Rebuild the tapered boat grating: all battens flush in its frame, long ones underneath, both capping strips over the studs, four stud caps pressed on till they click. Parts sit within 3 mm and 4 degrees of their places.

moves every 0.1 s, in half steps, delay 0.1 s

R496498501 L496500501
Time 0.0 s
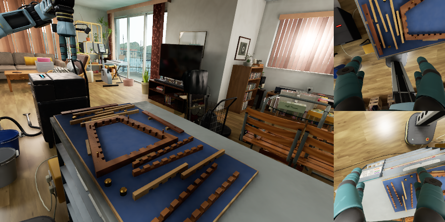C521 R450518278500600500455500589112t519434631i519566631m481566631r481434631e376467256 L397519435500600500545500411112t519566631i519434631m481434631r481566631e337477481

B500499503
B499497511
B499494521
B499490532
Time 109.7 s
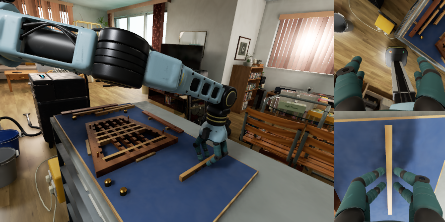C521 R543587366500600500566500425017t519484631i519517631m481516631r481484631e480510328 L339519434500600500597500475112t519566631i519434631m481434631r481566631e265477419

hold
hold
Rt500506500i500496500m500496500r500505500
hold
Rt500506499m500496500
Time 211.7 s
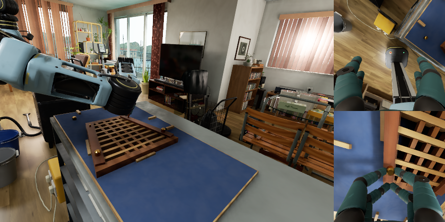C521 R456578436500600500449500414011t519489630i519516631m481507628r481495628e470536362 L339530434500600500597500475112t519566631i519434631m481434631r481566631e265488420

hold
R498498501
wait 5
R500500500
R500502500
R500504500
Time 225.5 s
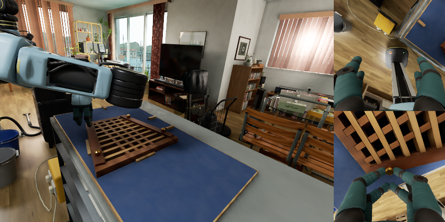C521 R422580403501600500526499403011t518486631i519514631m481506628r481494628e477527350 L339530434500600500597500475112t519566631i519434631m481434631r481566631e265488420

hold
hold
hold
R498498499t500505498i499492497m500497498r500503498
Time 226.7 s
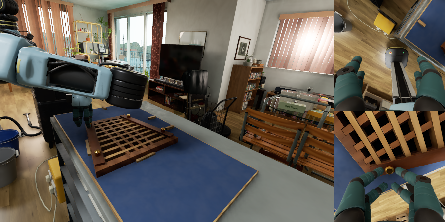C521 R422580403501600500526499403023t518481631i519520631m481513629r481487629e477527350 L339530434500600500597500475112t519566631i519434631m481434631r481566631e265488420

R499476502m500504501
R495480512m500503501
R493486521
R492494523
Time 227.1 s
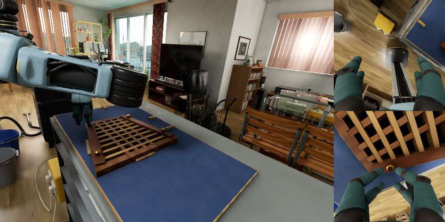C521 R422576404500600500526500403023t518481631i519520631m481518631r481482631e477527352 L339530434500600500597500475112t519566631i519434631m481434631r481566631e265488420

R493502521
R495506512
R497510505
R499510498
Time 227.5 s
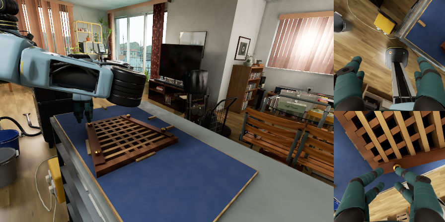C521 R421577407500600500526500403023t518481631i519520631m481519631r481481631e476528355 L339530434500600500597500475112t519566631i519434631m481434631r481566631e265488420

R499512498
R499514498
R500516500
hold
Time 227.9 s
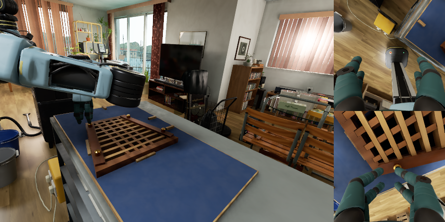C521 R421577407501600500526499403022t518481631i519519630m481519631r481481631e476528355 L339530434500600500597500475112t519566631i519434631m481434631r481566631e265488420

hold
hold
R498502501i500502502
R498492501i500502503
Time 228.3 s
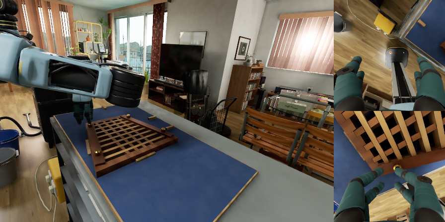C521 R421578407501600499526499403022t518481631i519519630m481519631r481481631e475528355 L339530434500600500597500475112t519566631i519434631m481434631r481566631e265488420

R498484501
R499474498t500494500i500508502m500507500r500493500
R499458496t500482500i500518500m500519500r500481500
R498444494t500483500i500517499
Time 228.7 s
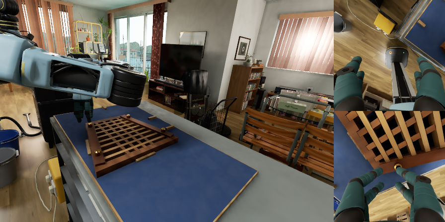C521 R421575407500600500526500403030t518477631i519524632m481522631r481478631e476527355 L339530435500600500597500475112t519566631i519434631m481434631r481566631e265488420

R498432484r500487500
R496428470i500505499
R495426466
R495432468t500499500
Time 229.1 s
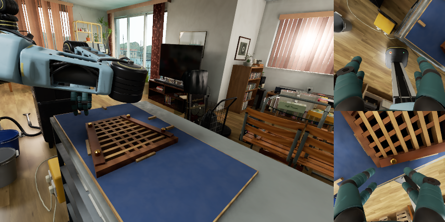C521 R420562404500600501525500403059t518463631i519538631m481537631r481463631e477523354 L339530434500600500597500475112t519566631i519434631m481434631r481566631e265488420

R496444478
R497460488
R498476494
hold
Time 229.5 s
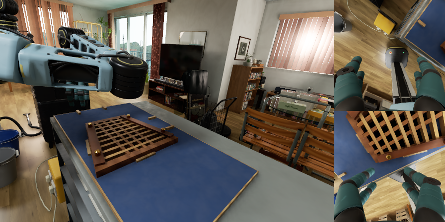C521 R420555401500600500526500403060t518462631i519538631m481538631r481462631e477520355 L339530434500600500597500475112t519566631i519434631m481434631r481566631e265488420

R499496498
hold
hold
hold
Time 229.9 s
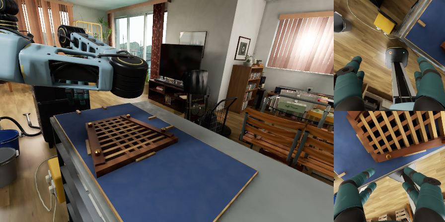C521 R420554401500600500526500403060t518462631i519538631m481538631r481462631e477520355 L339530434500600500597500475112t519566631i519434631m481434631r481566631e265488420

hold
hold
hold
hold
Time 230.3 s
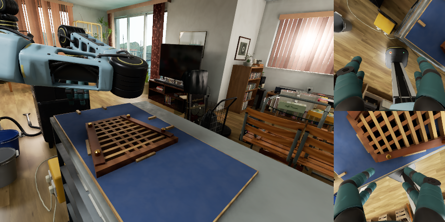C521 R420554401500600500526500403060t518462631i519538631m481538631r481462631e477520355 L339530434500600500597500475112t519566631i519434631m481434631r481566631e265488420

hold
hold
hold
hold
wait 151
done
